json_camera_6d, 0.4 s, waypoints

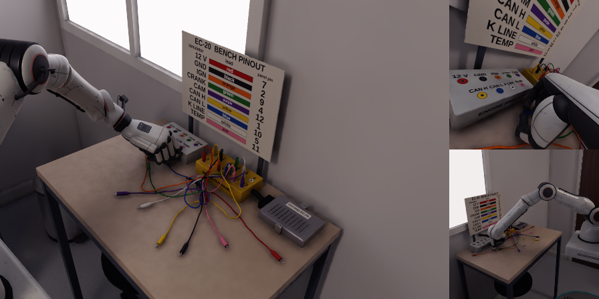R -206 40 1290, 18 74 65, 96 -1 -26, 0, tips 25 52 153, 26 84 155, 9 62 100, -14 58 89, -31 56 81. Base. Camera 778, 6 -82 -57
{"arm": {"position": [-0.206, 0.040, 1.290], "rotation": [0.191, -0.676, 0.712, 0.964, -0.006, -0.265], "gripper": 0.000, "thumb": [0.025, 0.052, 0.153], "index": [0.026, 0.084, 0.155], "middle": [0.009, 0.062, 0.100], "ring": [-0.014, 0.058, 0.089], "little": [-0.031, 0.056, 0.081]}, "base": [0.000, 0.000, 0.000]}

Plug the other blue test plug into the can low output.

{"arm": {"position": [-0.205, 0.031, 1.281], "rotation": [0.203, -0.679, 0.706, 0.965, 0.014, -0.263], "gripper": 0.000, "thumb": [0.025, 0.051, 0.153], "index": [0.026, 0.083, 0.155], "middle": [0.009, 0.062, 0.101], "ring": [-0.014, 0.058, 0.089], "little": [-0.031, 0.056, 0.081]}, "base": [0.000, 0.000, 0.000]}
